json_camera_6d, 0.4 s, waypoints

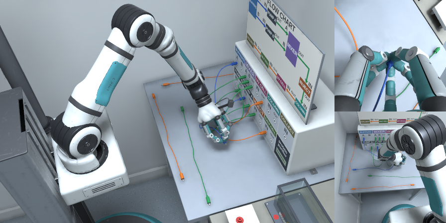R 210 104 1387, 45 88 11, -89 45 2, 7, tips 0 -12 143, 12 -4 143, 7 9 142, -6 9 143, -11 -4 143. Camera 1170, -10 -69 -72
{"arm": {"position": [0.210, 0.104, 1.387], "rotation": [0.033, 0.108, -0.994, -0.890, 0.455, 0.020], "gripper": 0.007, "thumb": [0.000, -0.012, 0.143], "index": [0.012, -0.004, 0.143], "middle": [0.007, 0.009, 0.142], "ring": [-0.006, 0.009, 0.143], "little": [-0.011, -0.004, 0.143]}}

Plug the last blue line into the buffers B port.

{"arm": {"position": [0.206, 0.045, 1.409], "rotation": [0.178, -0.017, -0.984, -0.737, 0.660, -0.144], "gripper": 0.000, "thumb": [0.000, 0.002, 0.134], "index": [-0.010, 0.003, 0.127], "middle": [-0.006, -0.009, 0.127], "ring": [0.006, -0.009, 0.127], "little": [0.010, 0.004, 0.127]}}
